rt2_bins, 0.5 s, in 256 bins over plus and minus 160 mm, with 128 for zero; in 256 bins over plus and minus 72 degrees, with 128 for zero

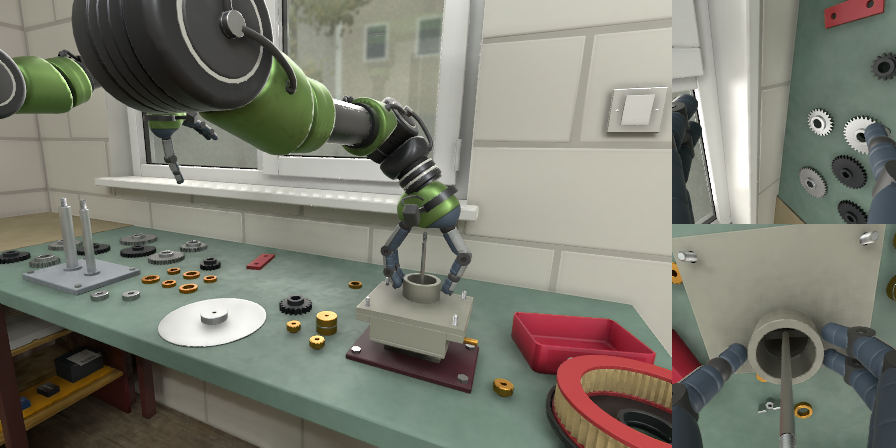R 421 -341 114, 0 0 -100, 1 100 0, 58, tips 0 -38 145, 12 37 147, -12 37 147. L 563 260 288, 69 1 -72, -72 1 -69, 126, tips 0 75 145, 12 -74 147, -12 -74 147. Base. Camera -121 -441 315, 89 41 -21, 42 -91 2

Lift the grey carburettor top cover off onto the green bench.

0 128 128 128 128 128 128 186 128 156 118 128 107 122 128 107 122 128 128 128 128 128 128 0 128 128 128 128 128 128 128 128 128 128 128 128
